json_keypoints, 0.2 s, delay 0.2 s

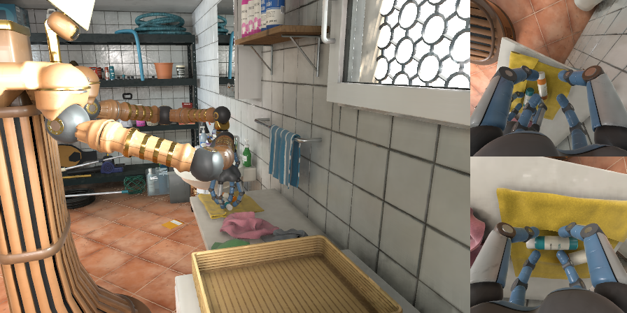R 656 -22 31, 0 0 -100, 64 77 0, 60, tips 0 -40 179, 40 0 179, 0 40 179, -40 0 179. L 685 132 122, -1 0 -100, 40 92 0, 60, tips 0 40 179, 40 0 179, 0 -40 179, -40 0 179. Base. Camera 264 -1393 611, 29 92 -25, 95 -31 -1
{"right": {"points": [656.7, -22.4, 150.7, 631.1, -53.0, 30.6, 681.9, 8.5, 30.7], "thumb": [0.0, -39.7, 179.2], "index": [40.2, 0.2, 179.2], "middle": [-0.1, 39.6, 179.0], "ring": [-40.0, 0.1, 178.7]}, "left": {"points": [686.1, 131.4, 241.8, 701.3, 168.6, 121.8, 669.4, 94.8, 121.8], "thumb": [0.0, 40.2, 178.6], "index": [40.1, 0.2, 179.0], "middle": [0.2, -39.9, 179.1], "ring": [-39.8, -0.1, 178.5]}, "base": [0.0, 0.0, 0.000]}

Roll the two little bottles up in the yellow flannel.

{"right": {"points": [656.7, -22.4, 150.7, 638.5, -44.1, 30.7, 674.5, -0.4, 30.7], "thumb": [0.0, -25.8, 179.2], "index": [26.5, 0.2, 179.2], "middle": [-0.1, 27.3, 179.0], "ring": [-27.7, 0.1, 178.7]}, "left": {"points": [686.2, 131.6, 241.8, 701.4, 168.8, 121.8, 669.5, 94.9, 121.8], "thumb": [0.0, 40.3, 178.8], "index": [40.0, 0.3, 179.0], "middle": [0.1, -40.3, 179.0], "ring": [-40.0, -0.1, 178.3]}}
